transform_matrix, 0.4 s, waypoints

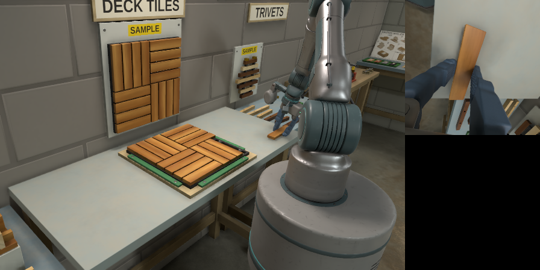R 377 -451 23, 26 0 -97, 97 0 26, 34. Base. Camera -194 740 582, 58 -69 -43, -75 -66 5
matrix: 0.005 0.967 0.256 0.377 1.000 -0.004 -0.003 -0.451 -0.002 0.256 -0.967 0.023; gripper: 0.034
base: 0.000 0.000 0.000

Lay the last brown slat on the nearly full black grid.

matrix: -0.168 0.952 0.256 0.381 0.986 0.162 0.045 -0.418 0.002 0.260 -0.965 0.077; gripper: 0.028
